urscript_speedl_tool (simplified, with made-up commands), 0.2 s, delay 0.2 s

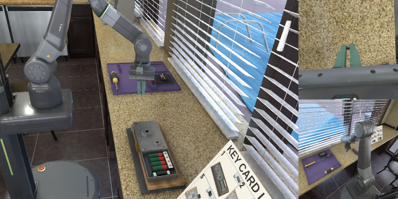R -9 572 1034, 0 100 0, -100 0 2, 8. Base. Camera 1544, 3 51 86, 100 -5 0

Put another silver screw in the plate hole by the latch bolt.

speedl(in_tool([0.155, 0.034, 0.001, -0.03, 0.01, -0.73]), a=5)
rq_move(254)
set_base([0.000, 0.000, 0.00])
